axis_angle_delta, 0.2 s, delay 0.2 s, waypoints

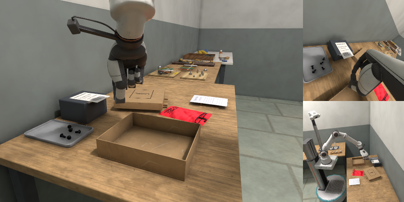R 692 162 91, 3 2 -100, 73 -69 0, 0, tips 25 56 154, 27 76 157, 9 64 90, -14 60 80, -31 59 73. Base. Camera 303 551 283, 54 -78 -33, -82 -57 1

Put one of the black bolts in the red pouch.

position: -7.0 -7.4 0.0; rotation: -0.01 0.02 -1.00 12.7; thumb: 0.0 0.4 -0.2; index: 0.0 -0.3 -0.2; middle: 0.0 0.0 -0.1; ring: 0.0 0.1 -0.1; little: 0.1 0.0 0.0
base: 0.0 0.0 0.0
